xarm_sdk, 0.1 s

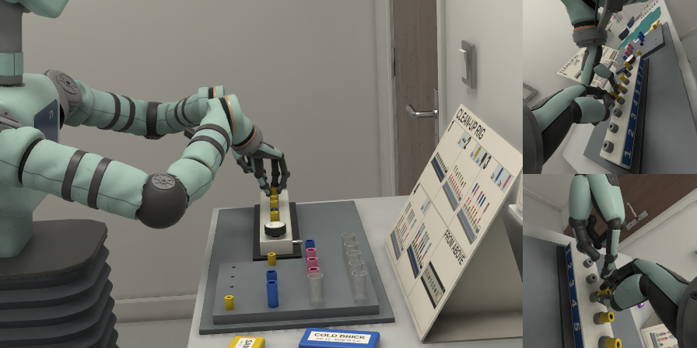R 537 45 88, 8 -2 -100, 76 64 5, 6, tips 13 29 104, 20 46 105, 5 48 104. L 498 114 95, 17 -20 -97, -62 74 -26, 0, tips 28 -65 80, 24 -92 102, 5 -34 53. Base. Camera 549 -1659 576, -2 97 -26, 100 0 -7
right.set_servo_cartesian([537.3, 44.5, 87.9, 177.0, 3.7, 129.8])
right.set_gripper_position(59)
right.move_thumb(13.3, 28.9, 104.3)
right.move_index(20.0, 46.0, 105.1)
right.move_middle(5.0, 48.3, 104.2)
left.set_servo_cartesian([497.7, 113.7, 94.9, -164.8, -0.2, -140.0])
left.set_gripper_position(0)
left.move_thumb(27.7, -65.4, 79.6)
left.move_index(24.2, -92.2, 102.3)
left.move_middle(4.5, -33.6, 53.5)
base.move(0.0, 0.0, 0.0)

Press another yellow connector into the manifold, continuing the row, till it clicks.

right.set_servo_cartesian([537.9, 44.4, 85.0, 177.1, 3.7, 129.8])
right.set_gripper_position(0)
right.move_thumb(13.3, 39.9, 101.3)
right.move_index(19.0, 42.0, 104.1)
right.move_middle(5.0, 44.3, 103.2)
left.set_servo_cartesian([502.4, 108.5, 93.4, -164.8, -0.2, -140.0])
left.move_thumb(27.8, -66.4, 79.3)
left.move_index(24.2, -92.4, 102.2)
left.move_middle(4.5, -34.1, 53.2)
